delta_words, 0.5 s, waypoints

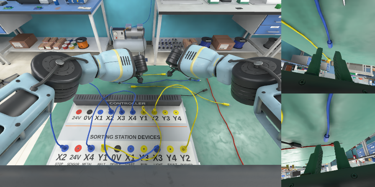R 310 468 505, 72 68 16, -22 0 98, 25. L -145 467 491, -65 68 33, -45 1 -89, 25. Base. Head 0 51. Camera 1359, 0 78 63, 100 0 0

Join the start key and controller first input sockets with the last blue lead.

R right 15 down 25 away 3 tipaway 0 L left 13 down 27 away 6 cw 2 B500500500
